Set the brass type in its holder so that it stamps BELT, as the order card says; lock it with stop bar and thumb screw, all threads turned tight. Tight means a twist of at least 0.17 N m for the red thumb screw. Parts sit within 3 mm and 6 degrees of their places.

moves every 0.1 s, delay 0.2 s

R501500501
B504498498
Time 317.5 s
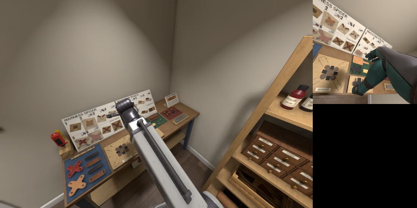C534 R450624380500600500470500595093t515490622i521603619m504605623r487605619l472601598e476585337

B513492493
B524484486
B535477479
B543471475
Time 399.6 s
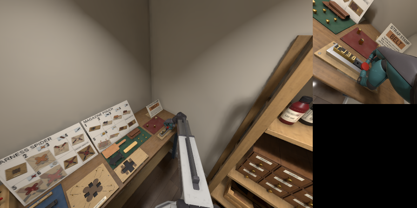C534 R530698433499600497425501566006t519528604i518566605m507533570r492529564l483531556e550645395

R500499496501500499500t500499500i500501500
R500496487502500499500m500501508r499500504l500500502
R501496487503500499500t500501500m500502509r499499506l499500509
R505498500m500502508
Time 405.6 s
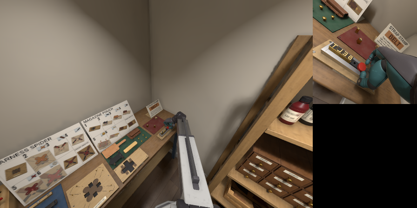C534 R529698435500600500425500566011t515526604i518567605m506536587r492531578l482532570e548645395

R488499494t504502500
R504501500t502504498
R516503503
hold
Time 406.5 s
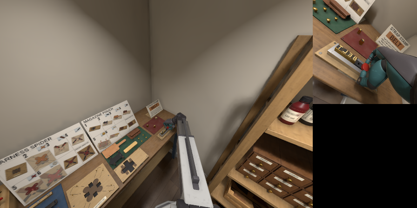C534 R529698432500600500425500566009t518528603i518568605m506536587r492531578l482532570e549645393

R503498489
R506500501
R512501510i500495499
R520501510i500494499
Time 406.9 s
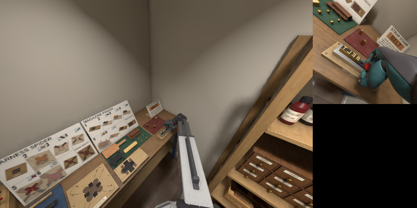C534 R530697430500600500425500566012t517528604i518573606m506536587r492531578l482532570e550644390

R514501509i500492498
R492501513i501491498
R477500511i500494498
R480500499i500500499
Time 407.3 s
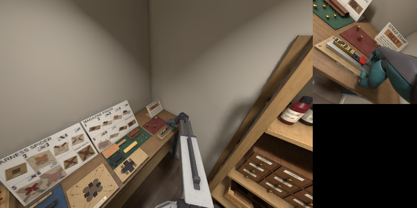C534 R533698434500600500425500566009t517527604i518567605m506536587r492531578l482532570e552645395

R486499490i500502500
R484498489
R489498490t504502499i500502501
R505500489t503503497
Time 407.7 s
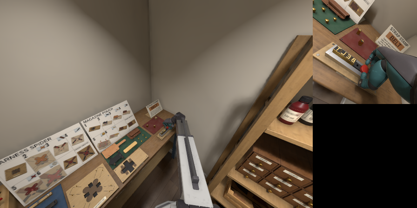C534 R525697432500600500425500566012t517525606i518567605m506536587r492531578l482532570e546644393

R519502492
R517502503t500500499
R515502511
R520502511t499500501i499497499
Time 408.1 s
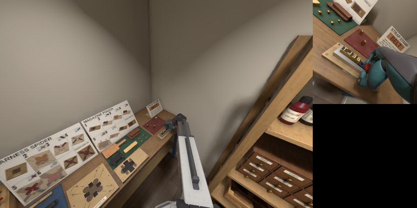C534 R530697430500600500425500566011t518527603i518571606m506536587r492531578l482532570e550644390

R514502510i499494499
R492501513i500492498
R477500510
R481500499i500499500
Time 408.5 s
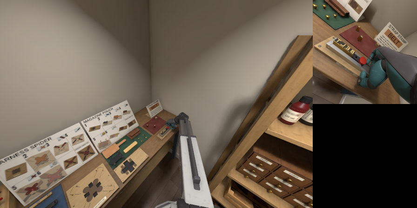C534 R533698435500600500425500566010t517527604i517568606m506536587r492531578l482532570e552645395

R487499490i500501500
R485498489
R489499490t504503499
R505501489t503504497
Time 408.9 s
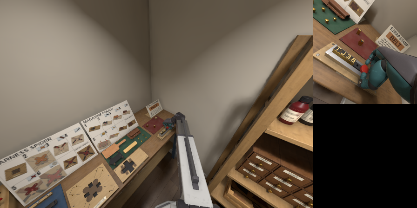C534 R525697432500600500425500566012t517525606i518568605m506536587r492531578l482532570e546644393

R518502492t501503498
R517502503t500500499
R515501511t499499501
R521501511t499499501
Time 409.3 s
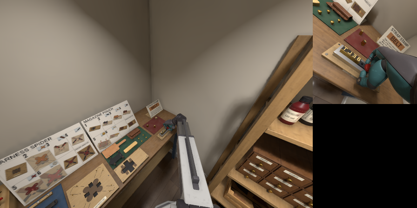C534 R530697430500600500425500566010t519528603i518571606m506536587r492531578l482532570e550645390

R514502509i500494499
R492501512i500492498
R477500510i500495499
R480500499i500499500
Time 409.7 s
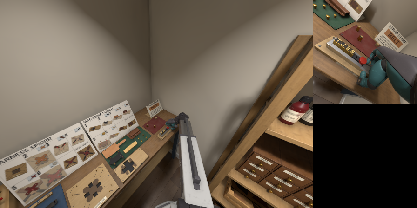C534 R533698434500600500425500566010t518527604i517568605m506536587r492531578l482532570e552645395

R486500491i500501500
R485498490
R489498490t503503499i500501500
R505500488t502504497
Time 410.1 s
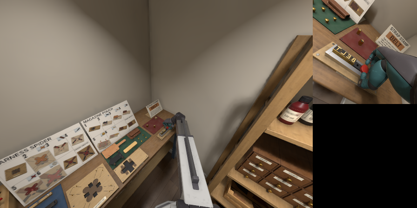C534 R525697432500600500425500566012t518525606i518568605m506536587r492531578l482532570e546644393

R518502492
R517502503t500500499
R515502511t499499501
R521502511t499499501
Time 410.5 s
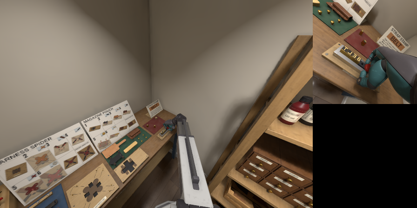C534 R530697430500600500425500566010t518528603i518571606m506536587r492531578l482532570e550644390

R514502510i500494499
R493501513i501492498
R477500510
R480500499i500499500
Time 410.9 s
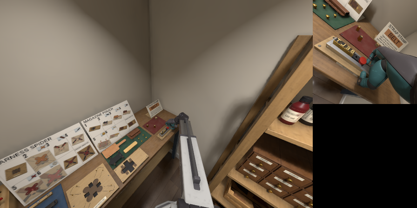C534 R533698435500600500425500566010t517527604i518568605m506536587r492531578l482532570e552645395

R487499490i499501500
R485498489
R487498491t505502499i500501500
R498501492t505504498
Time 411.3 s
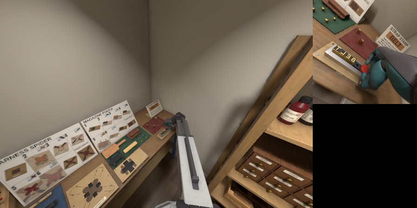C534 R526698433500600500425500566012t514525606i518568605m506536587r492531578l482532570e546645393

R509503496500493500500t503504497
R510502501500479500500t500501499
R506501505499468500500t499499500
R504500507499463500500
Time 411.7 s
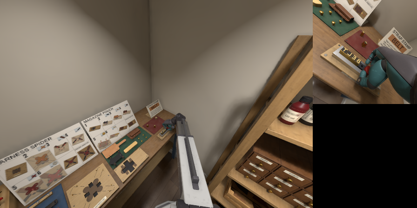C534 R528698431500600501417500555009t519528603i518568605m506536587r492531578l482532570e549645394

R503500506500469500500t499502501i500497500
R502500503500484500500t499504501i500495500
hold
Rt500504500i500500499
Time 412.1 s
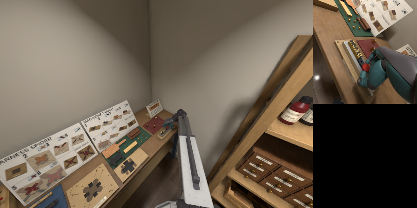C534 R529698432500600501402500517007t517529604i518567605m506536587r492531578l482532570e553645406

R500500501t501504498i501494497m500499499r500500499l500500499
Rt502510495i503487493m501498496r500499496l501499497
Rt502516491i504481489l501499496
Rm500498496r500499496l502499496
Rt501516491i503482489m500498496r500499496l502500496
Rm500498496r500499496l502500496
Rm500499496r500499496l501499496
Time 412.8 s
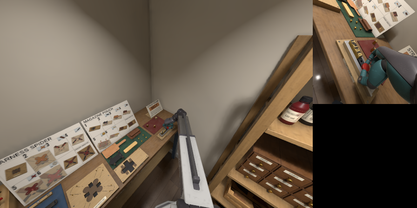C534 R529698432500600500401500517003t518531604i518565605m507534582r492530574l483531566e553645407

Rm500499496r500499496l500499496
Rm500499496r500499496l500499497
Rm500499496r500499496l500500497
Rm500499496r500499496
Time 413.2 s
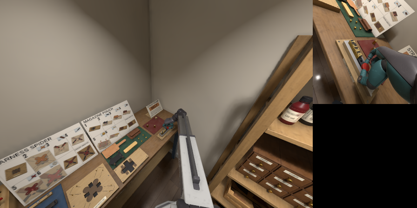C534 R529698432500600500402500518001t519532604i521565605m507532576r492528569l483530560e553645407

R500499499500504500500
R500499499500512500500m500500497r500500497l500501499
R501499499500519500500
R501499499500521500500
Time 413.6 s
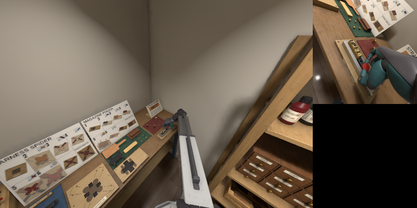C534 R529698432500600500403500525001t518532604i521564605m507531573r492528566l483530558e553645405

R501499500500522500500t504516492m500501498r500501498
R501499500500522500500
R501499500501522500500
R501499500501522500500
